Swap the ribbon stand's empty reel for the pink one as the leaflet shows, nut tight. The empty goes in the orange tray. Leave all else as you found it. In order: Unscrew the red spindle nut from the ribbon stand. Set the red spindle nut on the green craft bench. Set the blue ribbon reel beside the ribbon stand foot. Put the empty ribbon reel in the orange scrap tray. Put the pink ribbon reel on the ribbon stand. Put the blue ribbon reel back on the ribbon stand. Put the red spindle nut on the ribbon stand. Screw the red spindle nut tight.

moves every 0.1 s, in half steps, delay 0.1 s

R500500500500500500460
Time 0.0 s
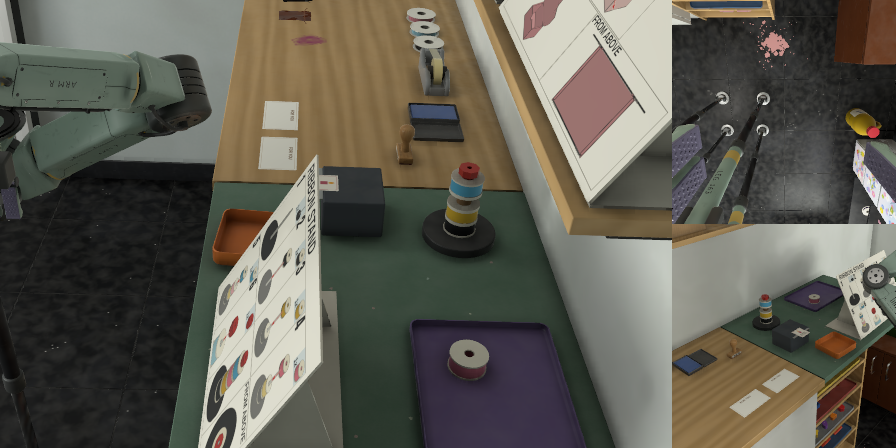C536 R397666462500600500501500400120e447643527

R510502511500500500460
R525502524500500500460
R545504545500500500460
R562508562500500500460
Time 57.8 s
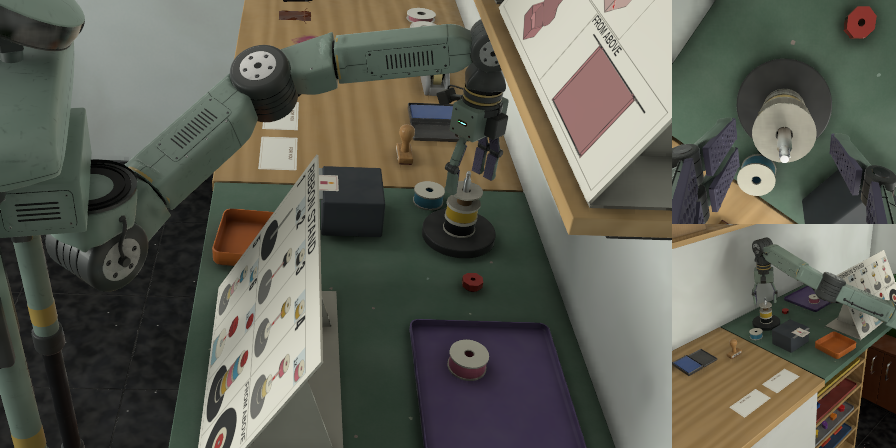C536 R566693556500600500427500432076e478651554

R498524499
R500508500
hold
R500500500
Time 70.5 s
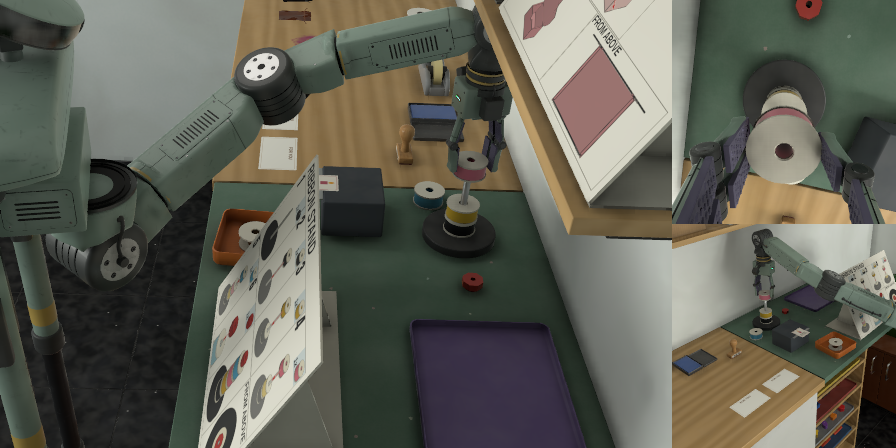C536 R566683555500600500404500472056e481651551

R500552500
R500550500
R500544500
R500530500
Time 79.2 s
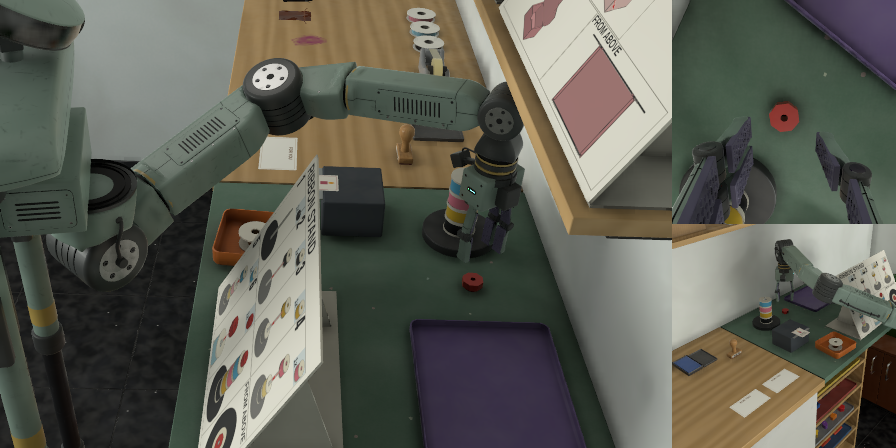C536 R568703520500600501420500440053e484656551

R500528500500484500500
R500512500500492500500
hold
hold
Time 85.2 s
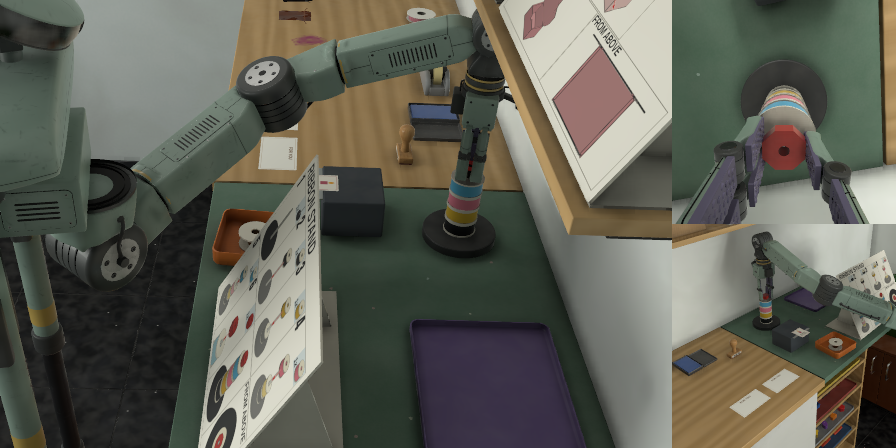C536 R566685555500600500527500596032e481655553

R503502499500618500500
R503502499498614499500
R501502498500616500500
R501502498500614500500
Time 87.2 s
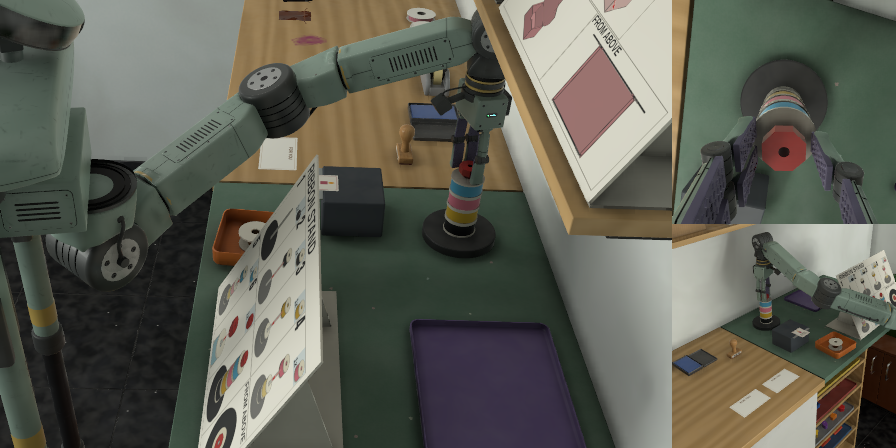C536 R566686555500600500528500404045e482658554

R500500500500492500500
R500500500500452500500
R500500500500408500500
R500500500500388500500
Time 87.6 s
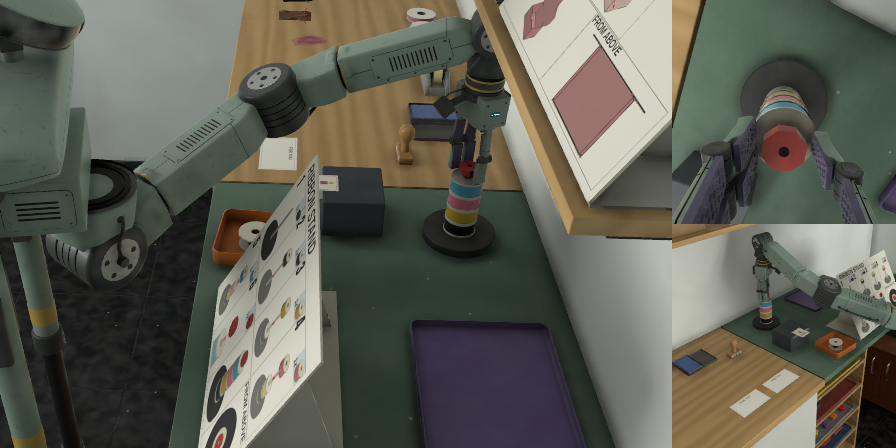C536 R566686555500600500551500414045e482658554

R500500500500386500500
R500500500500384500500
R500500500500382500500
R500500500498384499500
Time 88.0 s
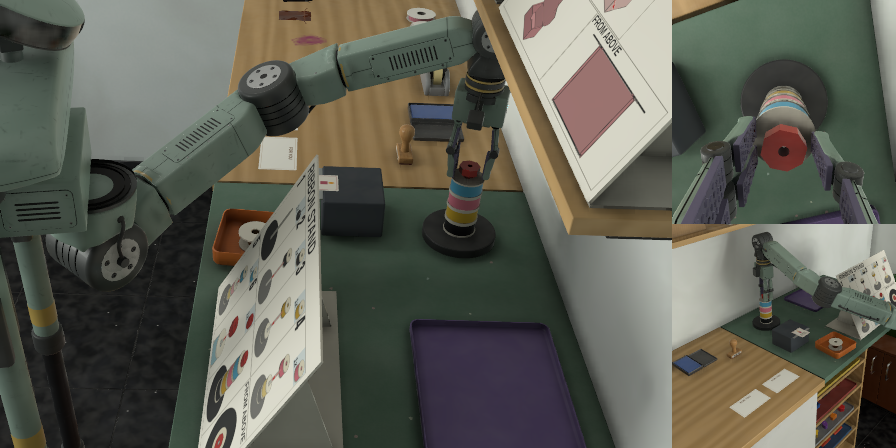C536 R566686555500600500598500482045e482657554

R500498500498382499500
R500498500500384500500
R501500498500382500500
R500500500500386500500e502502501
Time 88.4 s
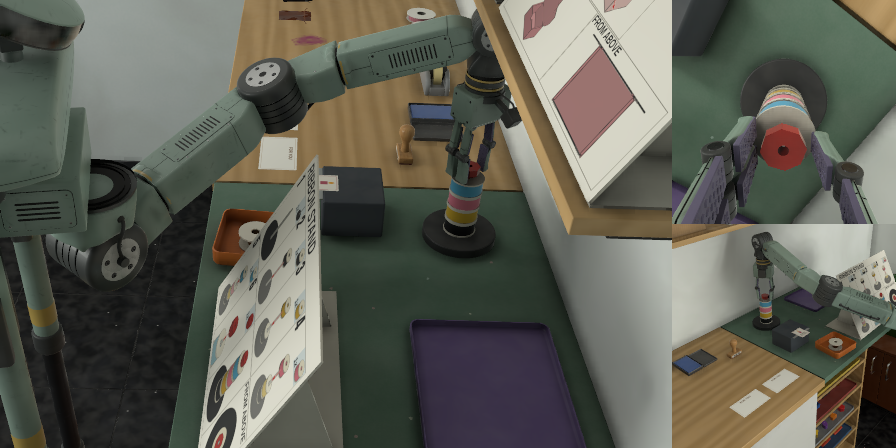C536 R566685555500600500576500565045e482656554

R499500502500384500500
R500502500500386500500
R500500500500384500500
R500500500500384500500
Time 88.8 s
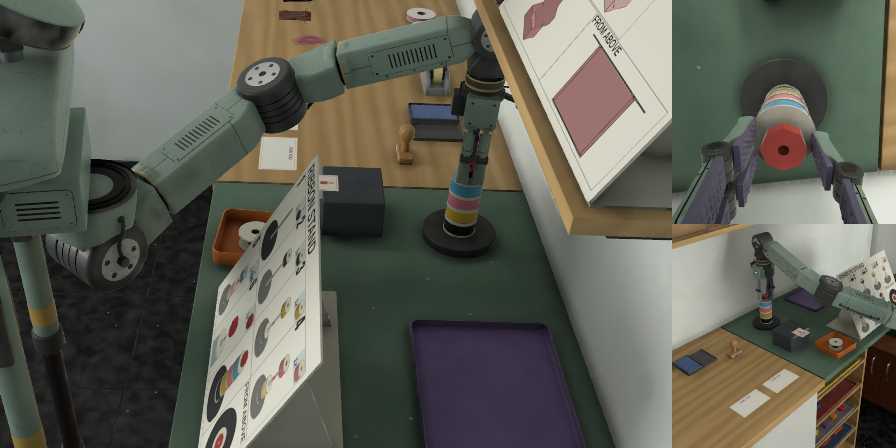C536 R566685555500600500500500600045e481656554

R500500500500384500500
R500500500500382500500
R500498500500384500500
R500498500500384500500
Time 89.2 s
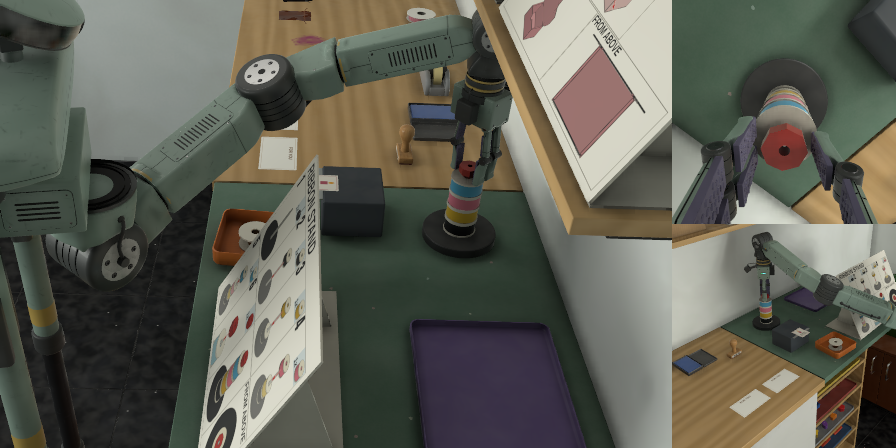C536 R566685555500600500423500564045e481654553

R500500500500384500500
R500500500500384500500
R500500500500384500500
R500500500500384500500
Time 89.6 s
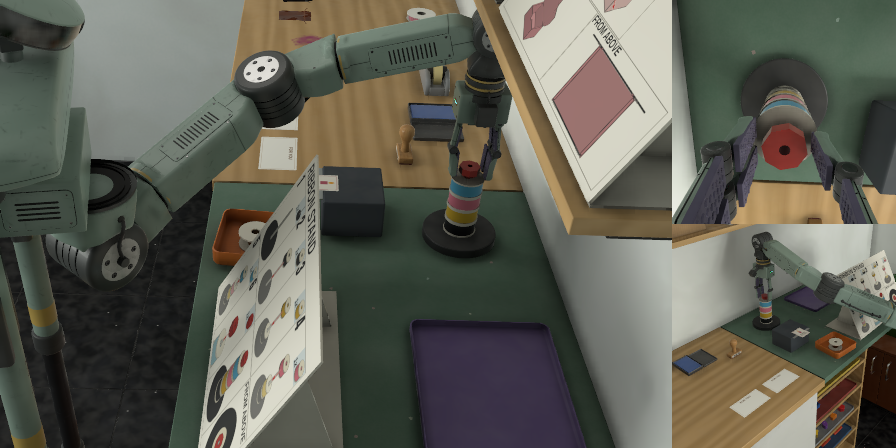C536 R566685555500600500402500481045e481653553

R500500500500390500500
R500500500498406499500
R500500500500428500460
R500500500500458500460
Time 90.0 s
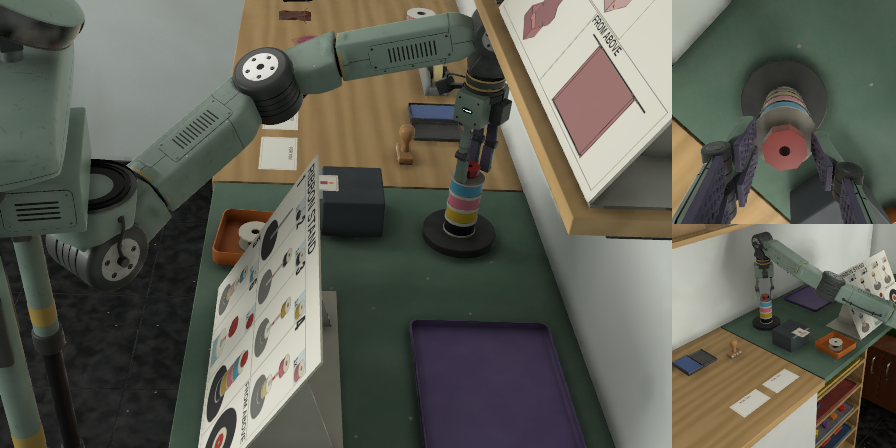C536 R566685556500600500441500419045e480651552

R501498498500484500460
R500498500500496500460
R500500500
hold
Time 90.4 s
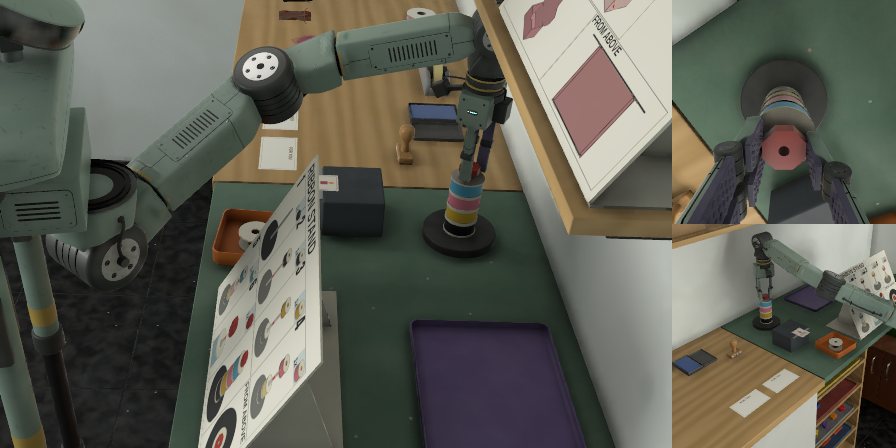C536 R566685555500600500452500412033e480650552

hold
hold
hold
R500500500500548500500
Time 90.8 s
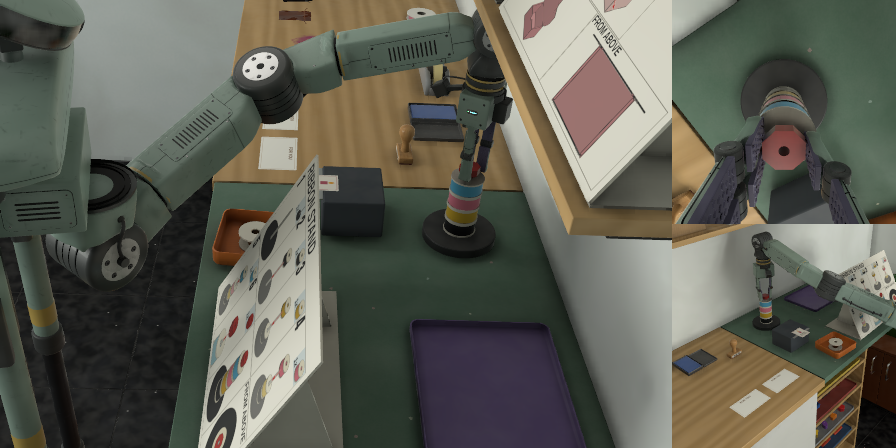C536 R566685555500600500452500412032e480650552

R500500500500596500500
R500500500500610500500
R500500500500612500500
R500500500500614500500
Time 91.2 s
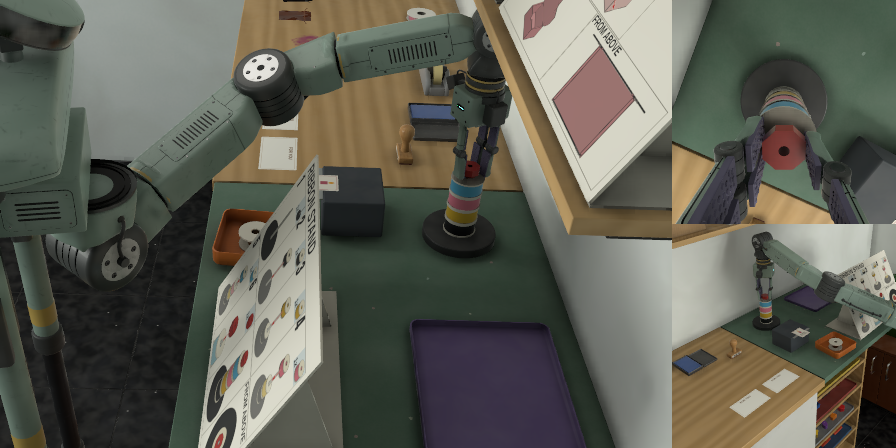C536 R566685555500600500409500460032e480652552

R500500500500614500500
R500500500500614500500
R502500501500610500500
R502500501500612500500
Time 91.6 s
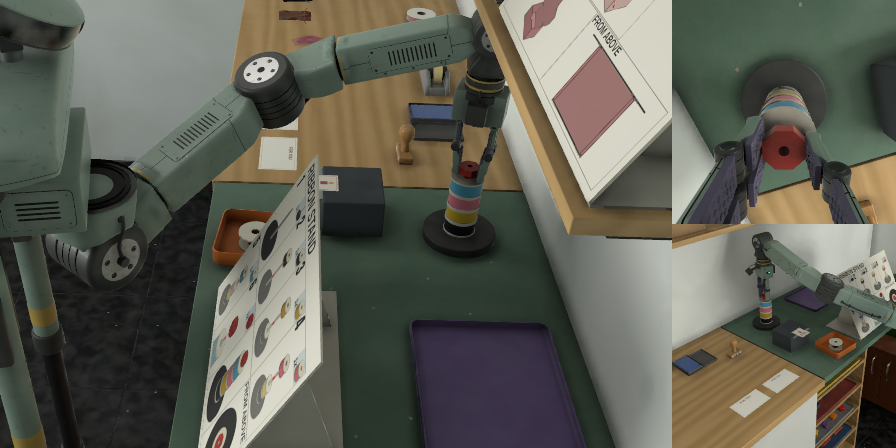C536 R566685555500600500409500542032e481653553

R502500501500614500500
R502500501500614500500
R502500501500612500500
R502500501500612500500
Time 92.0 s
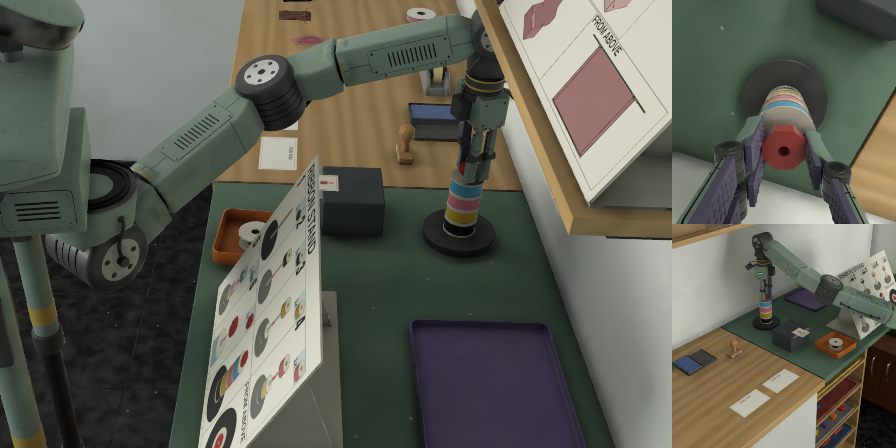C536 R566685555500600500471500596032e481655553

R502500501500614500500
R502500501500612500500
R503500499500612500500
R503500499500612500500
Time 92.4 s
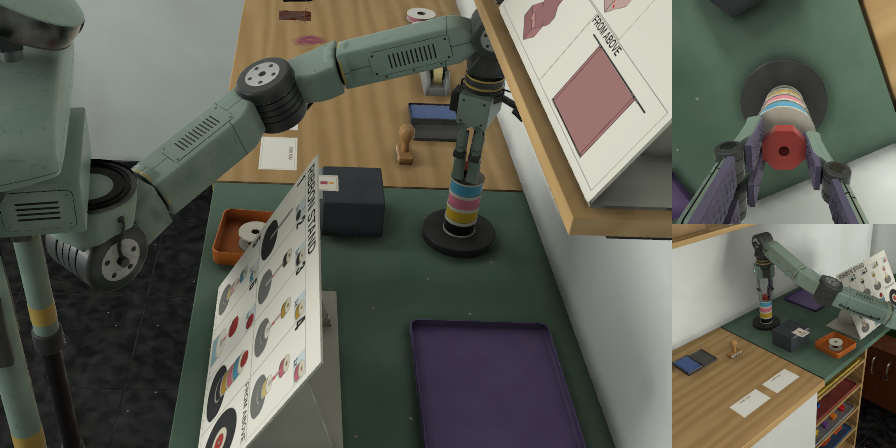C536 R566685555500600500553500585032e481656554

R503500499500612500500
R501500498500612500500
R501500498500612500500
R501500498500614500500
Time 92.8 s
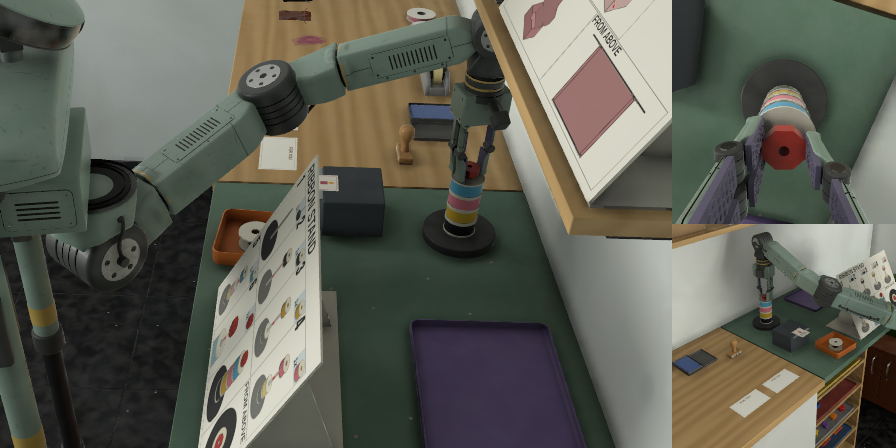C536 R566685556500600500599500517032e482657554

R501500498500612500500
R501500498500616500500
R501500498500612500500
R500500500500614500500
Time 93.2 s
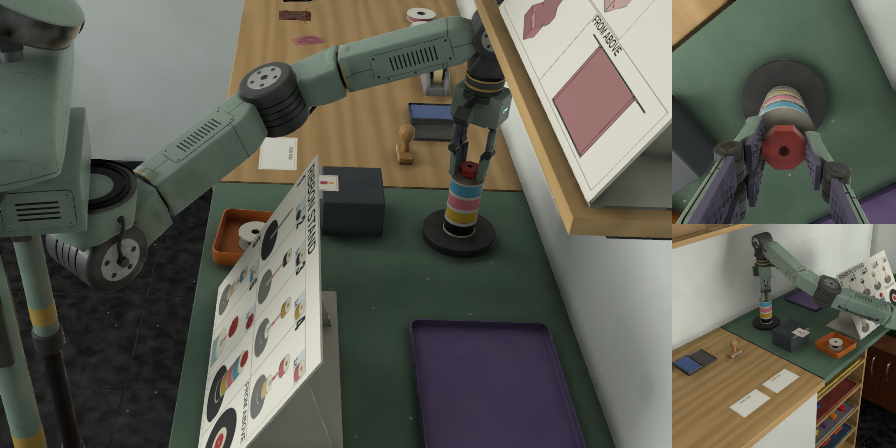C536 R566685556500600500578500437032e482658554

R500500500500604500500
R500500500500566500500
R500500500500524500500
hold
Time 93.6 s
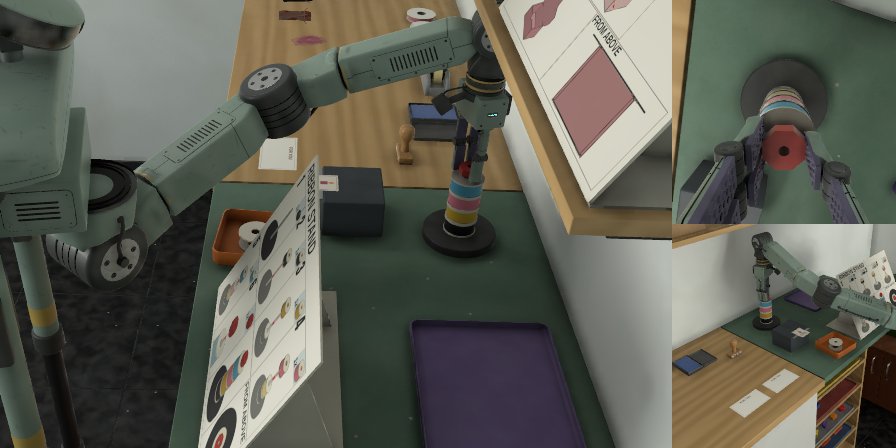C536 R566686555500600500528500404032e483658554

hold
R500500500500500500513
hold
hold
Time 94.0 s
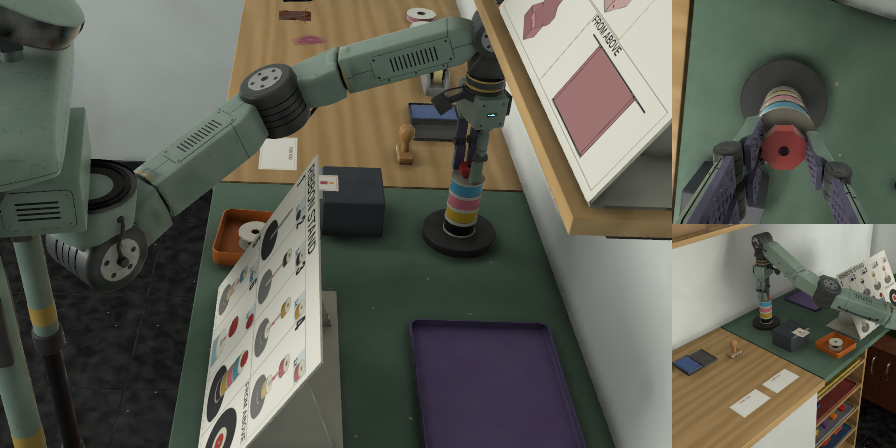C536 R566686555500600500528500404036e483658554

hold
R500500500500492500500
R500500500500452500500
R500500500500408500500
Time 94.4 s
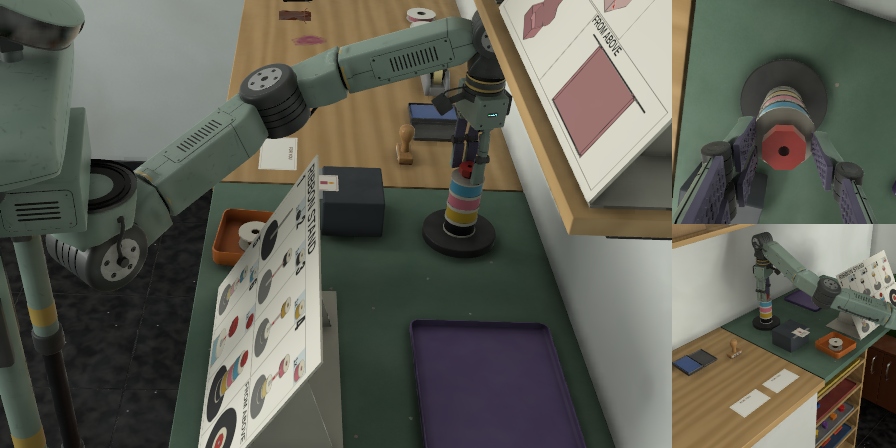C536 R566686555500600500534500406045e483658554

R500500500500388500500
R500500500500384500500
R500500500500384500500
R500500500500384500500
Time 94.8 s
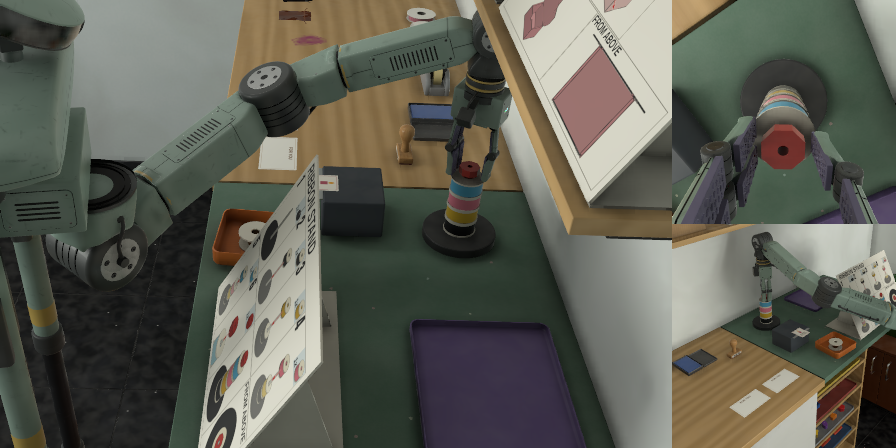C536 R566686555500600500592500462045e482657554

R500500500500384500500
R500500500500384500500
R500500500500382500500
R500500500500384500500
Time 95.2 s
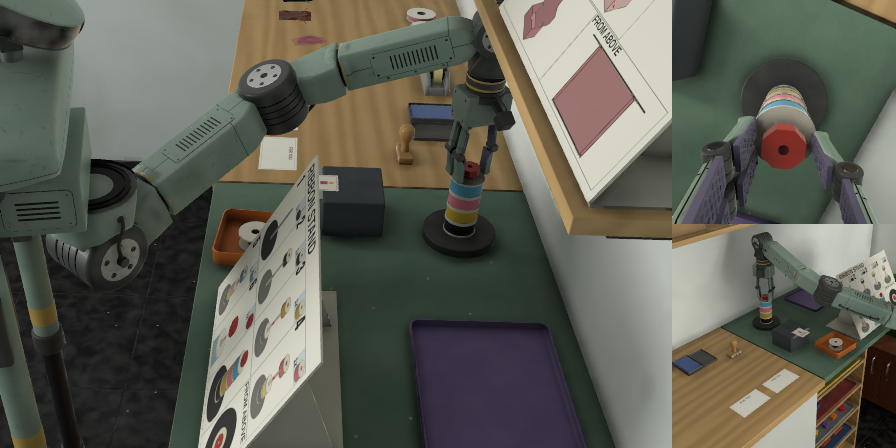C536 R566686555499600500588500547045e482656553

R500500500500386500500
R500500500500382500500
R500500500500386500500e499504502
R500500500500384500500
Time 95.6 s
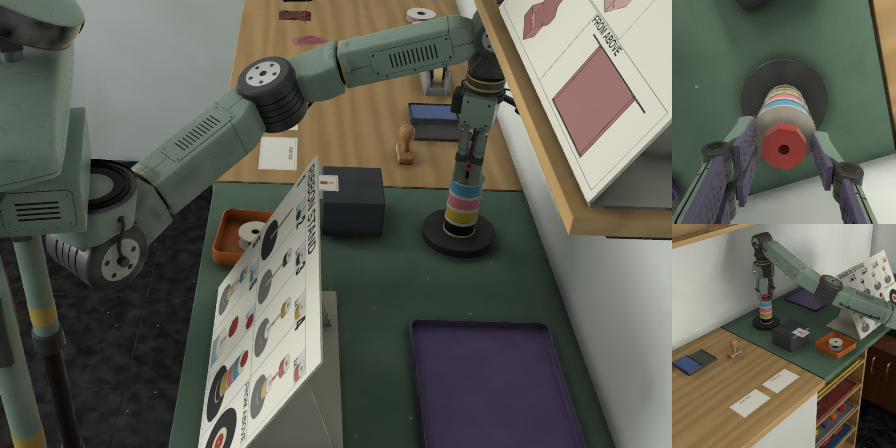C536 R566686555500600500522500598045e482655553

R500500500500382500500
R500500500500384500500
R500500500500388500500
R500500500500384500500
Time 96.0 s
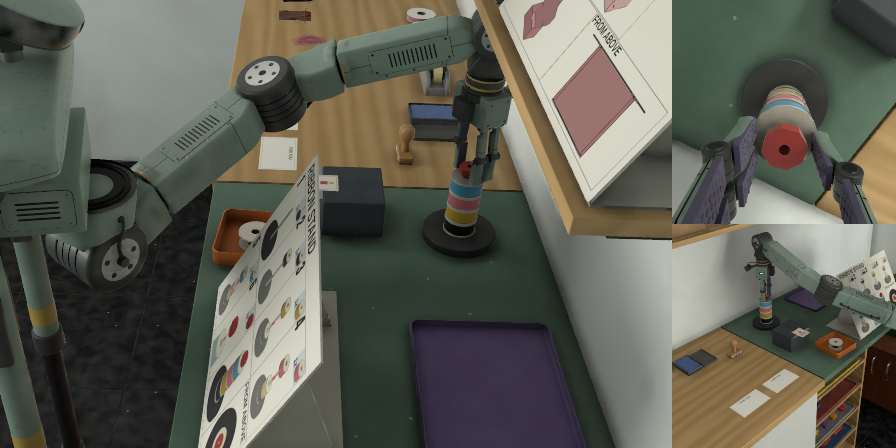C536 R566686555500600500439500579045e481655553

R500500500500384500500
R498498499500384500500
R498500499500386500500
R500500500500384500500
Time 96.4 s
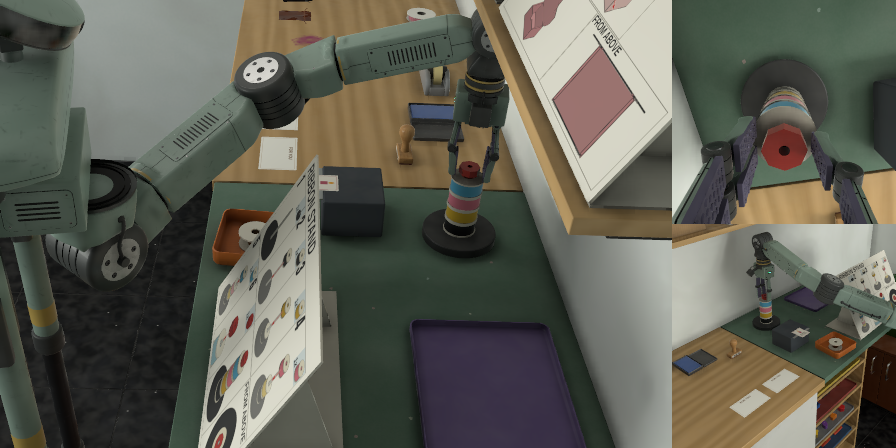C536 R566685555500600500400500504045e481653553

R502500501500382500500
R500500500500386500500
R500500500500406500500
R500500500500430500460
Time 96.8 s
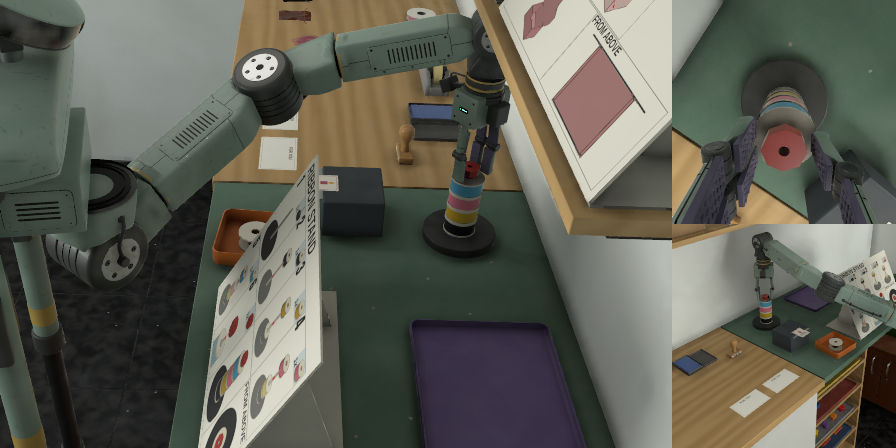C536 R566686555500600500430500428045e480652553

R500500500500458500460
R500500500500482500460
R500500500500496500460
hold
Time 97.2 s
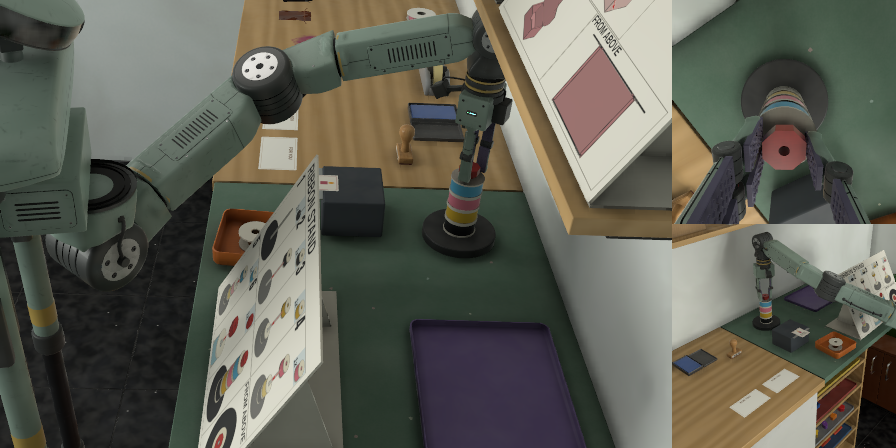C536 R566686555500600501452500412033e480651552

hold
hold
hold
R500500500500548500500
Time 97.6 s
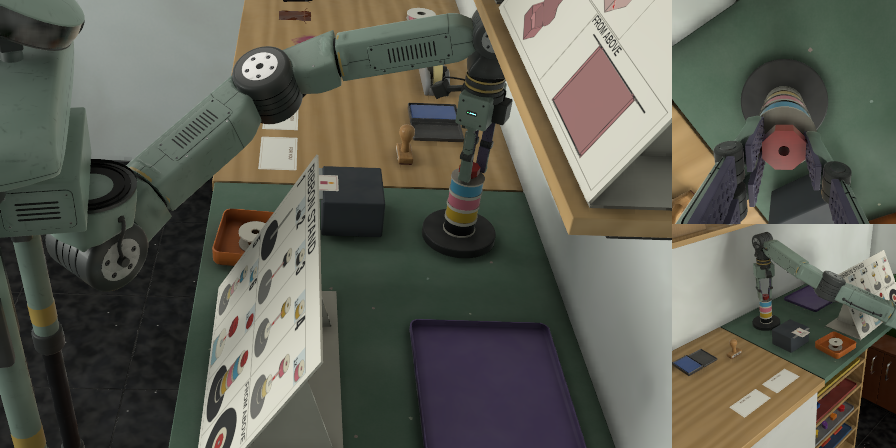C536 R566686555500600501452500412032e480651552

R500500500500594500500
R500500500500612500500
R500500500500612500500
R500500500500612500500
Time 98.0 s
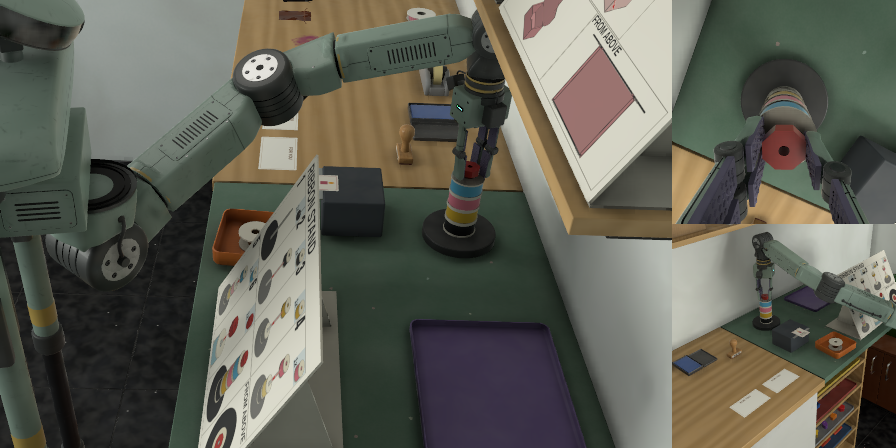C536 R566686555500600500408500460032e480652553

R500500500500614500500
R500500500500612500500
R500500500500612500500
R500500500500612500500
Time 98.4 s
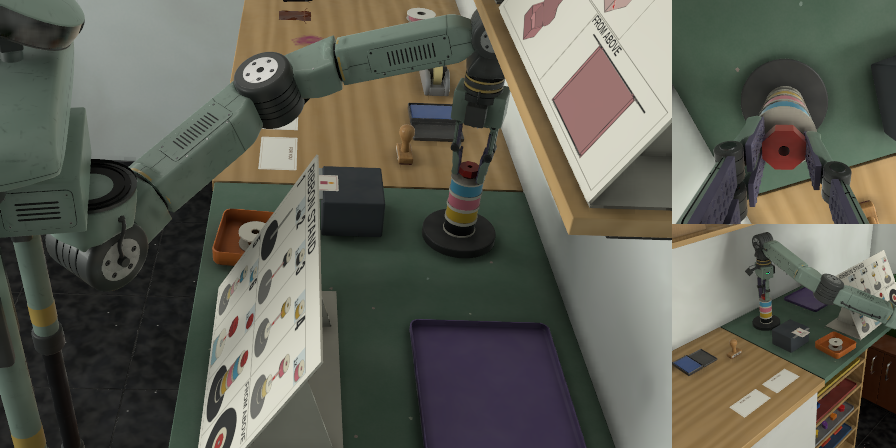C536 R566686555500600500409500542032e480654553

R500500500500614500500
R500500500500612500500
R502500501500612500500
R502500501500614500500
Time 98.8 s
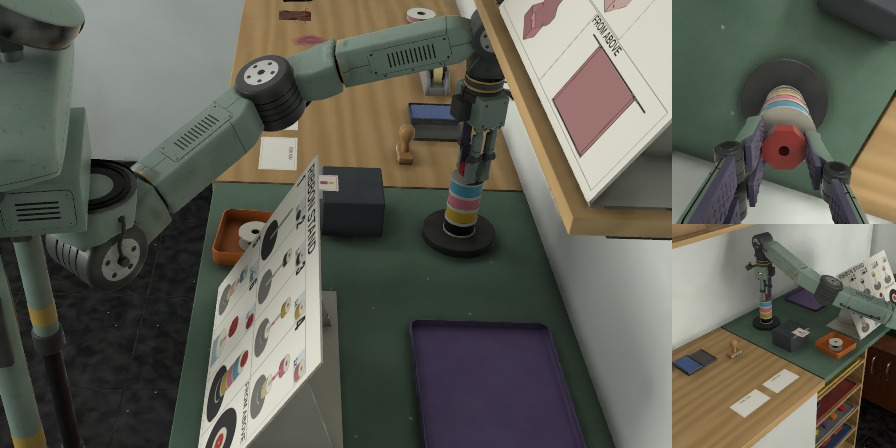C536 R566686555500600500472500596032e481655554

R500500500500610500500
R500500500500612500500
R500500500500614500500
R500500500500614500500
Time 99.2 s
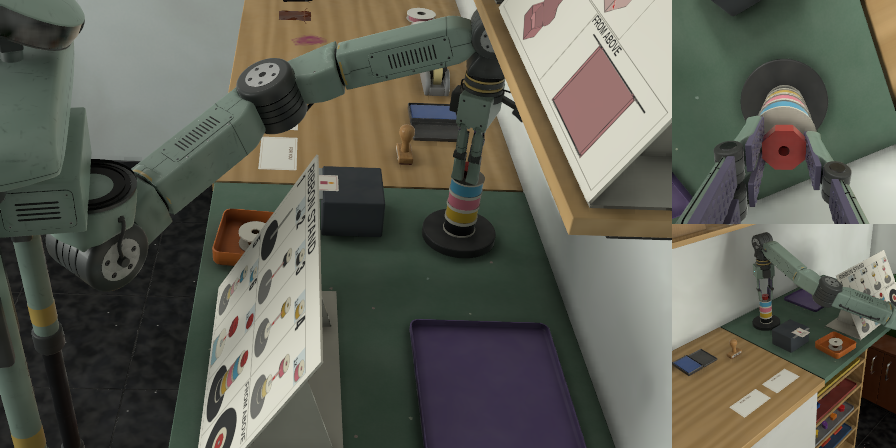C536 R566686555500600500553500585032e481656554

R501500498500614500500
R501500498500612500500
R500500500500614500500
R500500500500610500500
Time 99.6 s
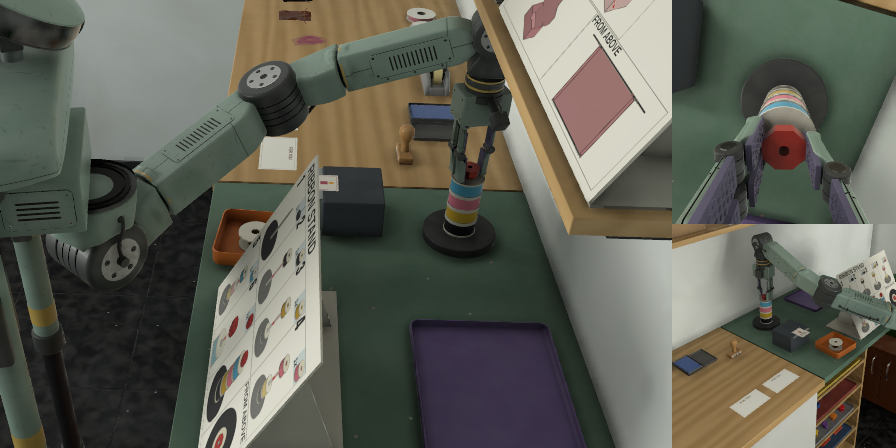C536 R566686555500600500599500516032e482657554

R500500500500612500500
R500500500500612500500
R500500500500614500500
R500500500500612500500
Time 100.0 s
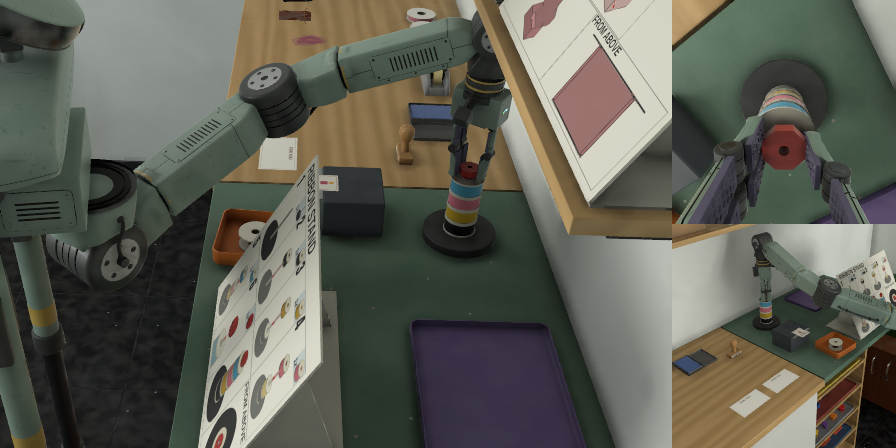C536 R566686555500600500578500437032e482658554

R500500500500604500500
R500500500500566500500
hold
hold
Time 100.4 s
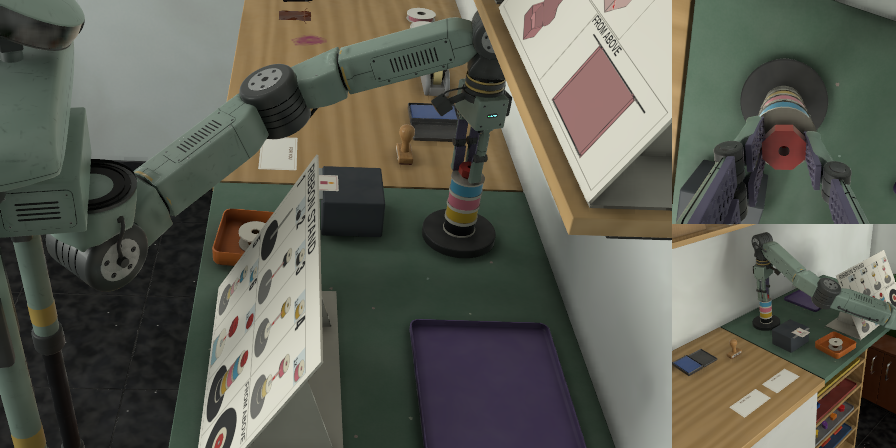C536 R566686555500600500528500404032e483659554

hold
R500500500500500500513
hold
hold
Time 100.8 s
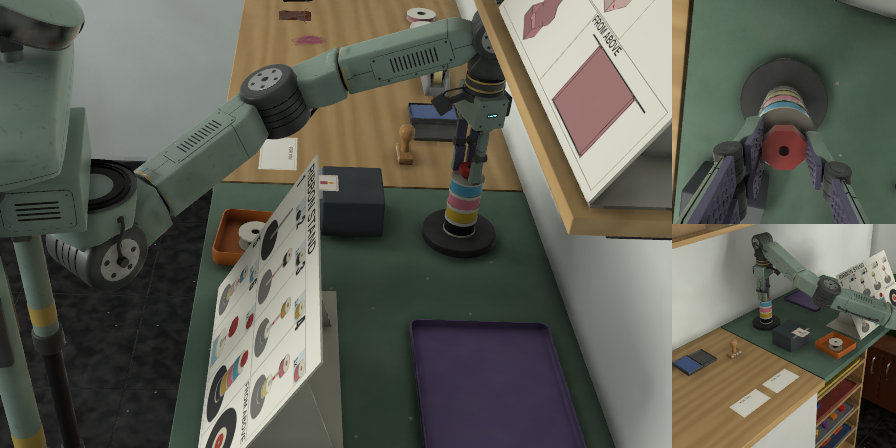C536 R566686555499600500528500404036e483659554

hold
hold
hold
R500500500500474500500
R500500500500430500500
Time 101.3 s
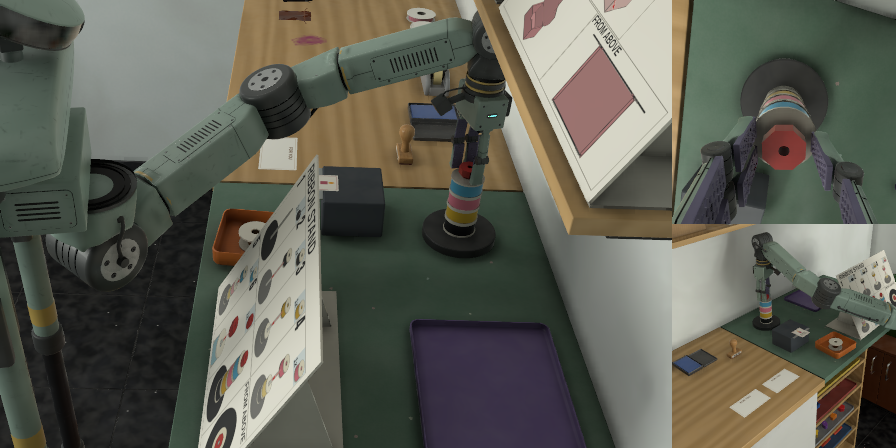C536 R566686555500600500528500404046e483659554

R500500500500398500500
R500500500500388500500
R500500500500384500500
R500500500500386500500
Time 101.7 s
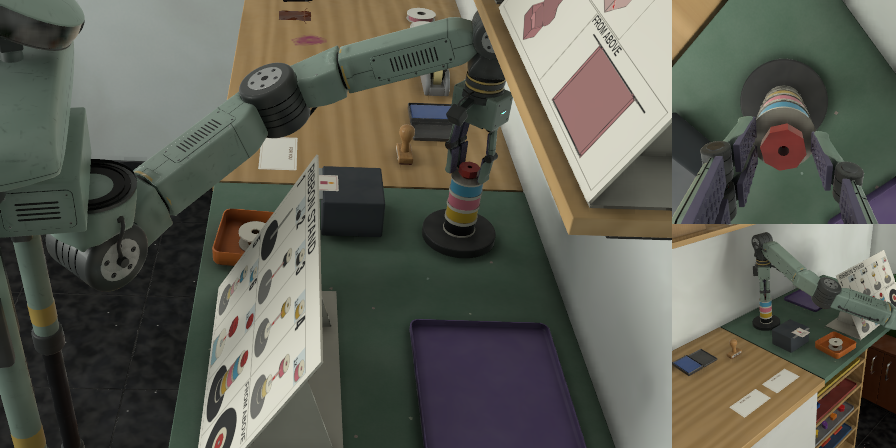C536 R566686555499600500581500441045e482658554

R500500500500386500500
R500500500500386500500
R500500500500384500500
R500500500501388498500
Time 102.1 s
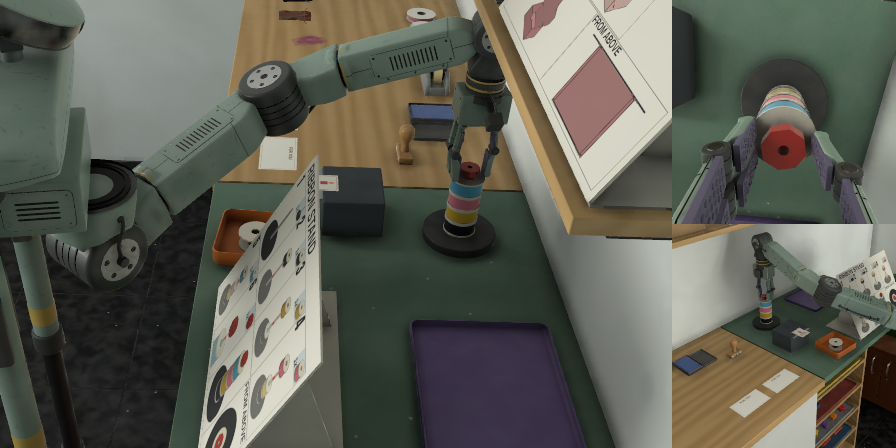C536 R566686555499600500597501524045e482657554

R500498500501386498500
R500498500500388500500
R500500500499386502500
R500502500500386500500
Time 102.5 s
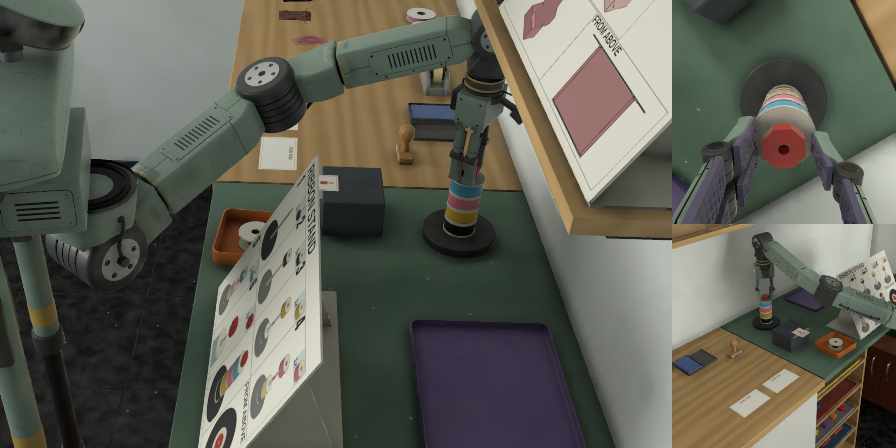C536 R566686555500600500547500589045e481656554

R500500500500388500500e499504502
R500500500500386500500
R501500498500386500500
R500500500500384500500
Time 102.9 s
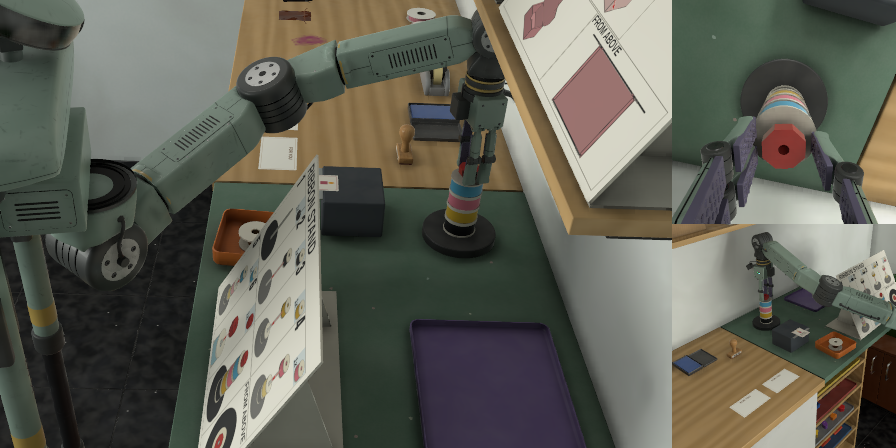C536 R566686555500600500464500593045e481656554

R500500500500386500500
R500500500500386500500
R500500500500386500500
R500500500500386500500
